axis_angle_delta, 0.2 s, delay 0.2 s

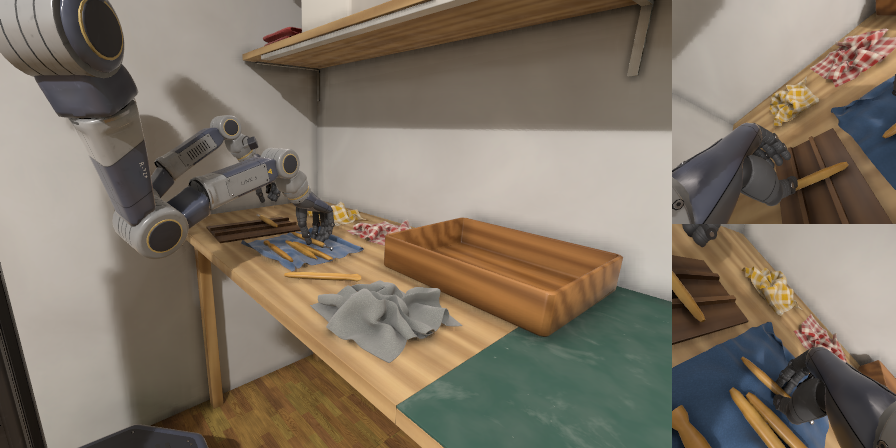R 550 4 780, 1 -2 -100, 96 28 0, 8, tips 14 36 124, 22 59 125, 4 58 125, -13 55 122, -27 56 109. L 538 236 854, 0 0 -100, -100 -7 0, 24, tips 15 -27 124, 21 -67 126, 4 -66 125, -13 -67 122, -28 -69 109. Base. Camera 74 -766 1070, 56 78 -27, 81 -58 1

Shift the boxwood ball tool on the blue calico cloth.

right position: 0.0 0.0 -0.4; gripper: 0.0; thumb: 0.0 2.4 -1.0; index: -0.1 -1.4 -0.5; middle: 0.1 -0.8 -0.4; ring: 0.0 -0.3 -0.1; little: 0.0 0.1 0.0
left position: 0.0 0.0 0.0; thumb: 0.0 0.0 0.0; index: 0.0 0.0 0.0; middle: 0.0 0.0 0.0; ring: 0.0 0.0 0.0
base: 0.0 0.0 0.0
